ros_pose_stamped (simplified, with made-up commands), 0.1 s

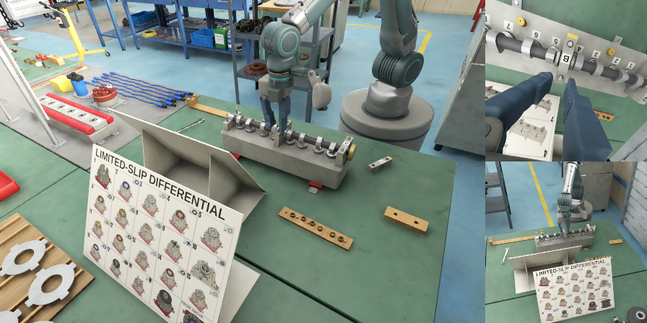R 509 -213 163, 1 4 -100, 0 100 4, 24. Base. Camera 1151 114 633, -61 -46 -64, -56 83 -7
pose: {position: {x: 0.5092, y: -0.2135, z: 0.1629}, orientation: {x: -0.002, y: 1.000, z: 0.021, w: 0.007}}
gripper: {position: 0.0243}
base: {forward: 0.0000, left: 0.0000, turn_left: 0.000}

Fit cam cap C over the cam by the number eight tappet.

pose: {position: {x: 0.4977, y: -0.1871, z: 0.1806}, orientation: {x: 0.025, y: 0.999, z: 0.021, w: 0.007}}
base: {forward: 0.0000, left: 0.0001, turn_left: 0.000}
